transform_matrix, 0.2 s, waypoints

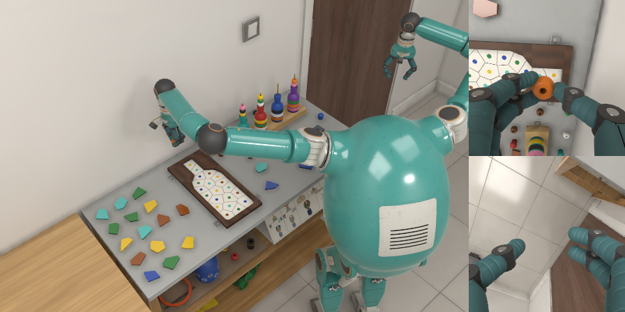R 477 -242 253, 0 0 -100, 48 88 1, 45, tips 0 -32 145, 12 30 146, -12 31 146. L 333 666 210, 1 0 -100, 87 50 1, 12, tips 0 14 145, 12 -16 146, -12 -14 146. Base. Camera -985 605 1434, 69 -8 -71, -16 -99 -4
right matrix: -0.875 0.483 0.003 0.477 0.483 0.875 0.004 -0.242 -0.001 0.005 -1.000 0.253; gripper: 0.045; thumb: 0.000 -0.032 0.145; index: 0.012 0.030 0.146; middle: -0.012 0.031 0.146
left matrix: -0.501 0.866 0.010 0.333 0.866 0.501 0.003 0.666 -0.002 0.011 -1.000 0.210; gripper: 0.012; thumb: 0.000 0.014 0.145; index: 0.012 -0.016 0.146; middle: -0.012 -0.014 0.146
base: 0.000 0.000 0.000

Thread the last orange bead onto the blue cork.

right matrix: -0.875 0.483 0.003 0.477 0.483 0.875 0.005 -0.242 -0.001 0.006 -1.000 0.253; gripper: 0.046; index: 0.012 0.031 0.146; middle: -0.012 0.030 0.146
left matrix: -0.560 0.829 0.001 0.358 0.829 0.560 0.003 0.622 0.002 0.003 -1.000 0.224; gripper: 0.000; thumb: 0.000 0.002 0.140; index: 0.012 -0.006 0.143; middle: -0.012 -0.006 0.142
